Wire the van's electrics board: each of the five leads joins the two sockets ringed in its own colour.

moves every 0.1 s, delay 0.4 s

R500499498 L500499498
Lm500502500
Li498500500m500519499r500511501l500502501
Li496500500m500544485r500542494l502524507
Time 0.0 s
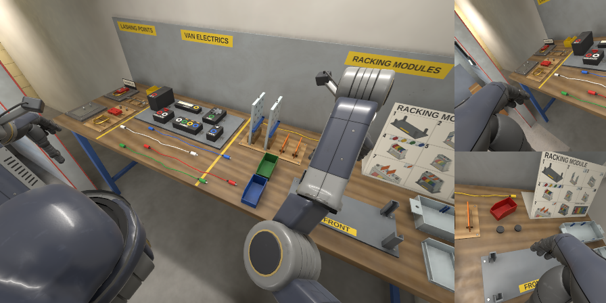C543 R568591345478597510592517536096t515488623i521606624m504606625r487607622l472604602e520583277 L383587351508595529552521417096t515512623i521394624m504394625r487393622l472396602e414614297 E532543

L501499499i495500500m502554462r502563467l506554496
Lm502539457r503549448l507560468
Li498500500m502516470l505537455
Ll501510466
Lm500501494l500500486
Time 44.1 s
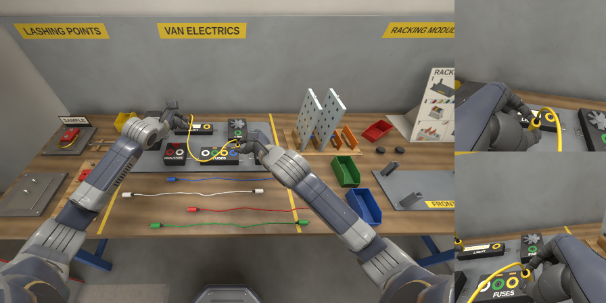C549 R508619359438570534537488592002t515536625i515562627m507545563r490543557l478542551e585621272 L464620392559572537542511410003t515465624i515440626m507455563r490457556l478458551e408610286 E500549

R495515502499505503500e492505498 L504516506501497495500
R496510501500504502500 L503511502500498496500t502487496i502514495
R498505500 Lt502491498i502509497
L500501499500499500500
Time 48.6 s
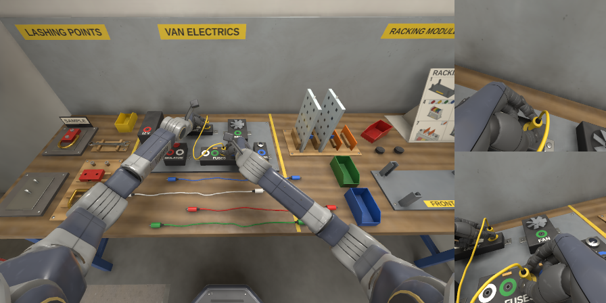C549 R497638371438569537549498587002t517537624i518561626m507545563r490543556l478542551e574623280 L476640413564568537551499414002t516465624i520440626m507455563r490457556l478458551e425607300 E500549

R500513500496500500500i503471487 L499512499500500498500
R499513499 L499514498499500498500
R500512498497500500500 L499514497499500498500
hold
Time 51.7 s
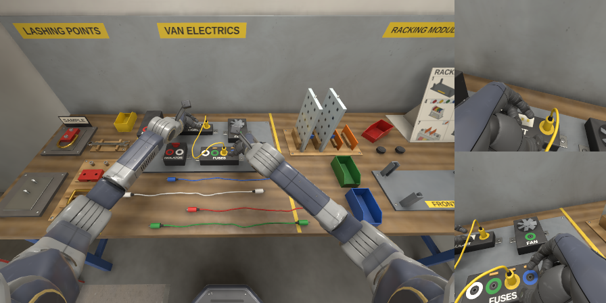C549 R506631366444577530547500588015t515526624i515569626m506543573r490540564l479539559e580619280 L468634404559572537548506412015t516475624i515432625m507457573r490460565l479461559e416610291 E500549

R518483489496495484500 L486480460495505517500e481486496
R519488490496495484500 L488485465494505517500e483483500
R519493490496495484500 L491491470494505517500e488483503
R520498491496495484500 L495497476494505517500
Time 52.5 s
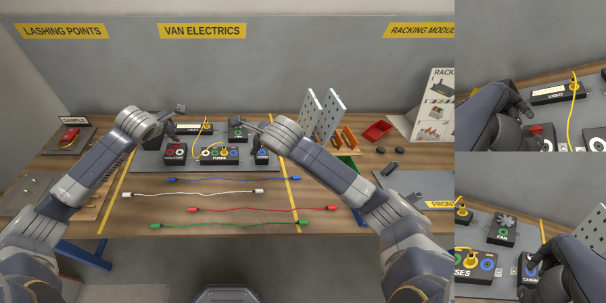C549 R523618356482597514531492595016t515525624i515569626m506543574r490540566l479539559e589603292 L454619372522595520532513406015t515475624i515432625m507457574r490460566l479461559e399603284 E500549

R520505492496495484500 L499505483495504517500
R520506492496495484500 L499505483495504516500e501487511
R520507492496495484500 L498507483495505516500e501487510
R520509491496495484500 L498509483495505517500
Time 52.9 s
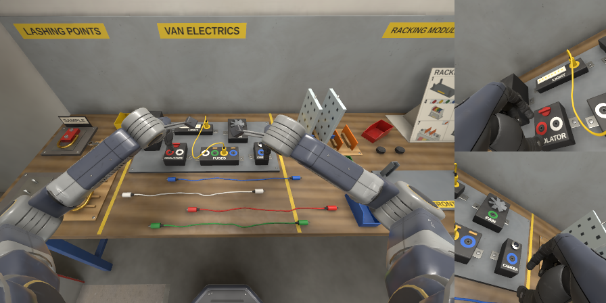C549 R533620353505600508522492597016t515525624i515569626m506543574r490540566l479539559e593597293 L451620363498599513521513403015t515475624i515432625m507457574r490460566l479461559e397598286 E500549

R519511491496495484500 L499511483495504517500
R519514492496495485500 L499514483495504516500
R520516492496496485500e506493498 L499517483495504516500
R518516492497496486500e505493499 L499516485495504515500
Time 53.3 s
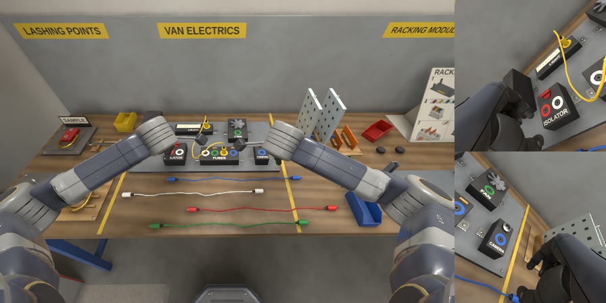C549 R544623349531595502512494599016t515525624i515569626m506543574r490540566l479539559e597592293 L449623355471595506510509401015t515475624i515432625m507457574r490460566l479461559e398592291 E500549

R514514494498496488500 L499514487496504512500
R510510495498497491500 L499511490497503509500
R506506497498499494500 L499507493498501506500
R503503498
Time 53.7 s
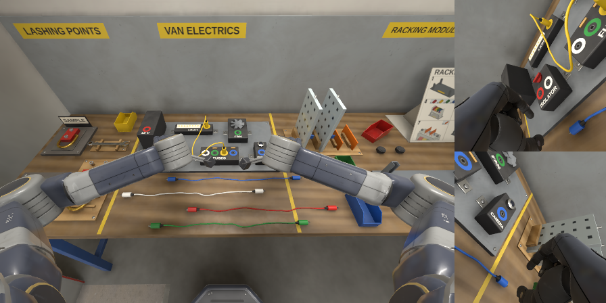C549 R553629346552585500504498600016t515525624i515569626m506543574r490540566l479539559e599589292 L448629348448586502502504400015t515475624i515432625m507457574r490460566l479461559e401591295 E500549

hold
hold
hold
hold
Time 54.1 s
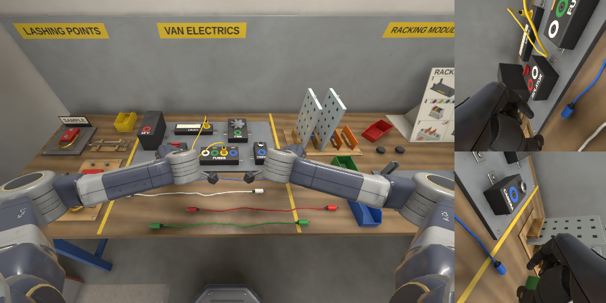C549 R557633344562579499500500600016t515525624i515569626m506543574r490540566l479539559e600589292 L447633345439579501499500400015t515475624i515432625m507457574r490460566l479461559e403591296 E500549

hold
R499500499
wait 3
B496500500
B485500501
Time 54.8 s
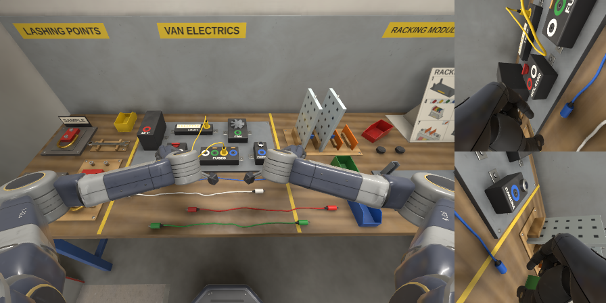C549 R557633344562579499500501600016t515525624i515569626m506543574r490540566l479539559e599589292 L447633345438579501499500400015t515475624i515432625m507457574r490460566l479461559e403591296 E500549

B470499502
B456499503
B447499503
B444500503
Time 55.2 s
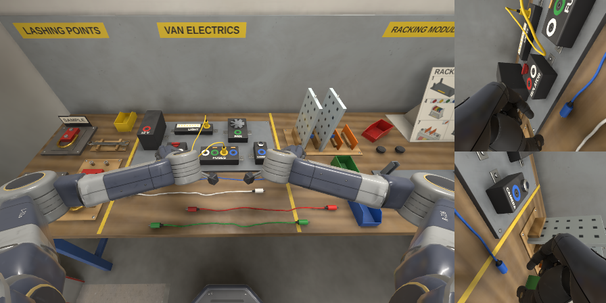C549 R557634344562579499501501600016t515525624i515569626m506543574r490540566l479539559e599589292 L447633344438579500499500400015t515475624i515432625m507457574r490460566l479461559e403591296 E500549

B448500503
B456499503
B469499502
B485500501
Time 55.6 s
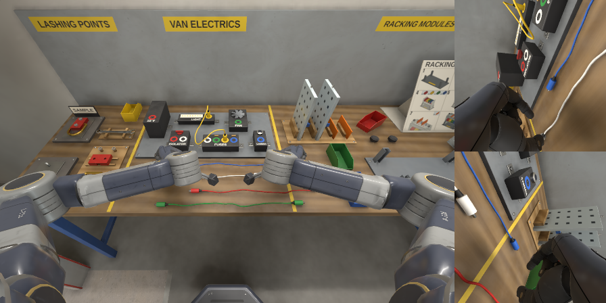C549 R557633344562579499501501600016t515525624i515569626m506543574r490540566l479539559e600589295 L447633344439579501499500400015t515475624i515432625m507457574r490460566l479461559e402591299 E500549

hold
hold
hold
hold
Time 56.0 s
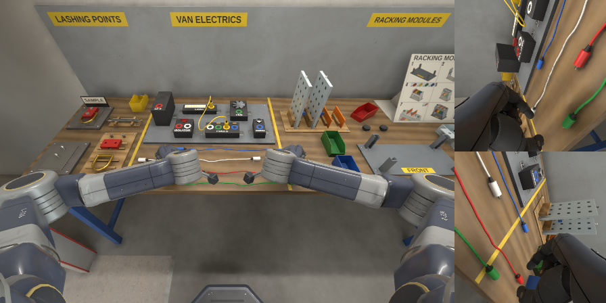C548 R557633345562579500500500600016t515525624i515569626m506543574r490540566l479539559e599589295 L447633346438579501499500400015t515475624i515432625m507457574r490460566l479461559e403591298 E500549

hold
hold
hold
hold
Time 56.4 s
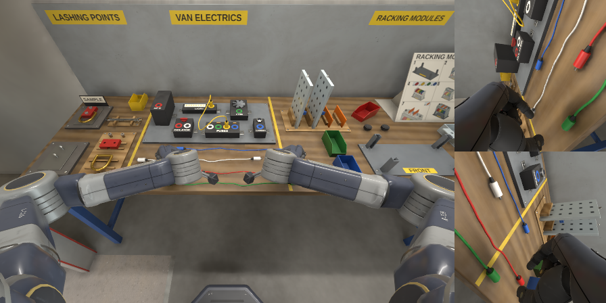C549 R557634344562579499501501600016t515525624i515569626m506543574r490540566l479539559e599589292 L447633344439579500499500400015t515475624i515432625m507457574r490460566l479461559e403591295 E500549

hold
R500504499 L500504499
R501509498 L500509499
R501517499 L499517499
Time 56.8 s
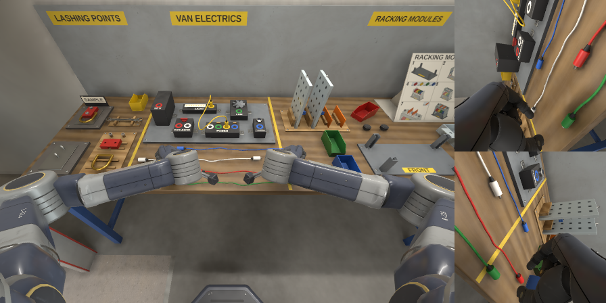C549 R557633344562579499501501600016t515525624i515569626m506543574r490540566l479539559e599589293 L447633345438579501499500400015t515475624i515432625m507457574r490460566l479461559e403591296 E500549

R501523499501499500500 L499524500
R501527499 L499528500
R501527500e498509496 L500528500e504509497
R501523499e497506498 L500524500e504506499
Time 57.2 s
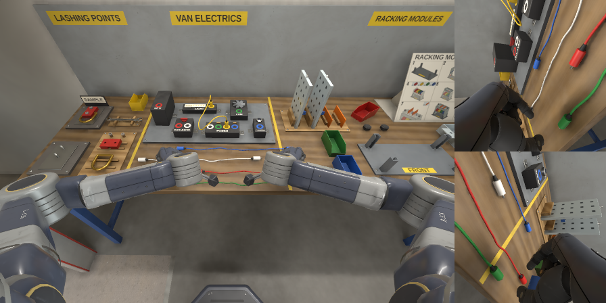C549 R557638344562579499501501600016t515525624i515569626m506543574r490540566l479539559e599591292 L447637345439579501499500400015t515475624i515432625m507457574r490460566l479461559e403593295 E500549

R500517499 L500517499
R500512499 L500511499
R500507499 L500506499
L500504499
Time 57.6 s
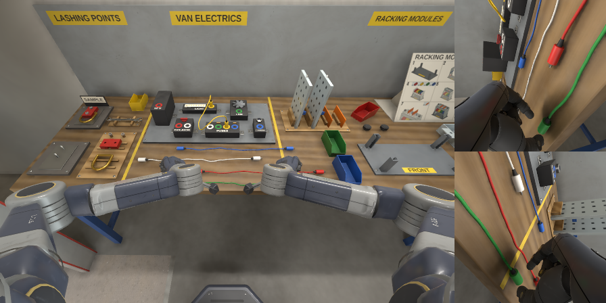C549 R558648344562578500500500600016t515525624i515569626m506543574r490540566l479539559e599594290 L447648345438579500499500400015t515475624i515432625m507457574r490460566l479461559e404596294 E500549

hold
Lt502500500i500500501
Ri501499500
Rt501503501i501495500 Lt502496500i500502501
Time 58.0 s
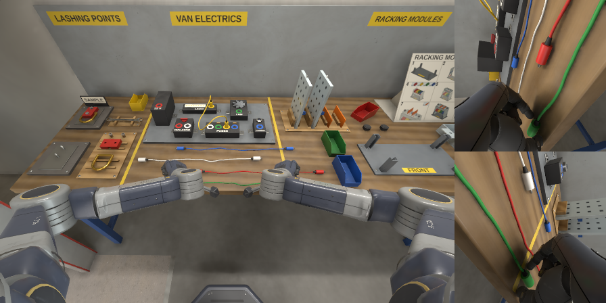C549 R558652345562578501500499600015t514526624i515569625m506543574r490540566l479539559e598596290 L447652346438579501499501400015t513474624i515432625m507457574r490460566l479461559e405598294 E500549

Rt501504500i501494500 Lt502495500i501505500
Rt501505500 Li501506500
Rt501506500i501493500 Lt501495500i501507500
Ri501492499 Lt501495500i501507500
Rt501505500i501491499 Li501509499
Rt501505500i501491499 Lt501495500i502510499
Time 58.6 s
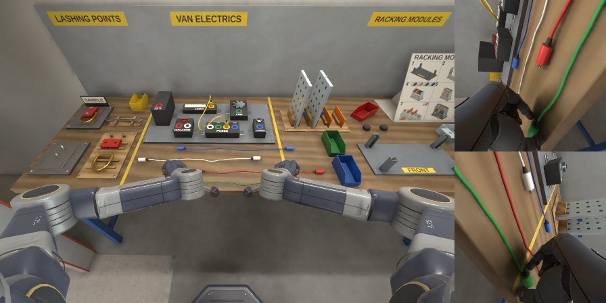C549 R558652345562578501500499600013t514528624i515568626m506543574r490540566l479539559e598596290 L447652346438579502499501400012t514472624i515434626m507457574r490460566l479461559e405598294 E500549

Rt501505500 Li502511499
Rt501501500i501493499 Lt501495500i502512498
Rt501506498i502490497m500500499 Lt501496499i502511497
Rt502513495i503483494m500500497r500500497l500500497 Lt501490496i503517494m500500498r500499498l500499499
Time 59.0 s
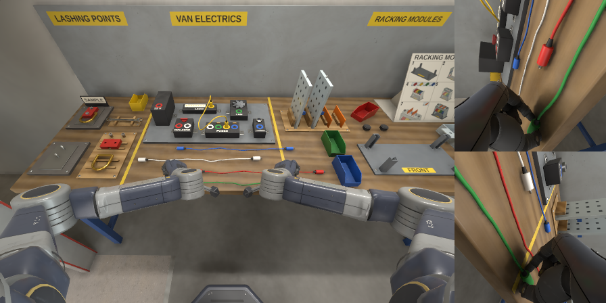C549 R558652345562578501499499600005t514533625i515563626m506543574r490540566l479539559e598596290 L447652346438579502499502400006t514467624i515436627m507457574r490460566l479461559e405598294 E500549

Rt502518493i504479492l501500497 Lt502484494i504523491m500500497r500500497l501500497
Rm500500497r500500497 L499504496t502483494i504524491m500500497l501500497
R499499497499500502500t502516494m500500497r500500497l501501498 L499500496498499498500m500500497r500500497l501500497
R498494497500501504500m500500497l501500498 L500495497499499496500m500500497r500500497
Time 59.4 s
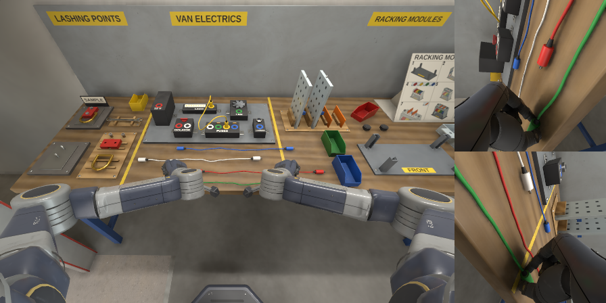C549 R558652345562578501499499600003t515535625i515562626m506543574r490540565l479539559e598596290 L447652346438579502499502400003t515466625i515438627m507457574r490460566l479461559e405598294 E500549

R497485499501502507500m500500497r500500497l500500498 L502486498500500493500m500500497l500500498
R497476500502502509500t501511496i501485495m500500497l500500498 L503476499501500491500t501488496i503517494m500500497r499500497l500500498
R496472501504503512500t501507498i500490497m500500497r500501497l500500498e510495493 L504472500501499488500t501492498i502512497m500500497l500500498
R495472502504504515500m500500497l500501498e510496492 L505472501501499485500t501491497m500500497r500499498l500499498
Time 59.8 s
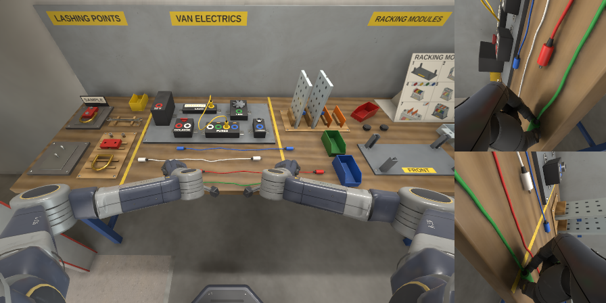C549 R558651345561579501500499600001t515536624i516561626m506544570r490540561l479540556e599596288 L447651345440580501500501400002t515465624i515440627m507456570r491460562l480461555e404598293 E500549

R494475504504504516500t502509498 L505475503502499483500m500500497
R493478506505504517500m500501498r500501499l500501499 L505478504502498483500i502511496m500499498r500499499l500499499e489499489
R493479507505504517500 L506479504502498483500
R493480507505504517500 L506480505502499482500
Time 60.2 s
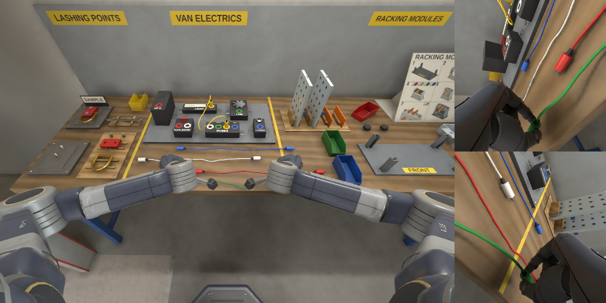C549 R555642345548588502504495600003t514534624i515560626m506544566r490541558l479540553e603595285 L449642345453588501501502400003t515467625i515441627m507456566r490460559l479461553e399596289 E500549

R493481507505505517500 L506481504502499482500t501489497r499499499l500499500
R493481507505505517500 L505482504502499483500
R492484508505504517500e500507492 L506484505502499483500
R491487509505504517500e499508493 L508486506502499482500
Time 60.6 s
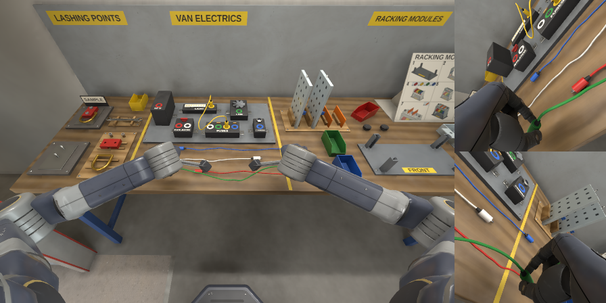C549 R552633348524597507512490599003t515534625i515560626m506545564r490542557l478541552e605597280 L452633348477597503504504400004t515467625i516441626m507455564r490459558l479460552e395597284 E500549

R490490510505504517500e497512492 L509490506502499482500
R489493510505504517500e495515492 L509493506502499482500
R489494511506505517500e493515492 L509494507502499482500
R488495511506505518500 L509495507503498483500
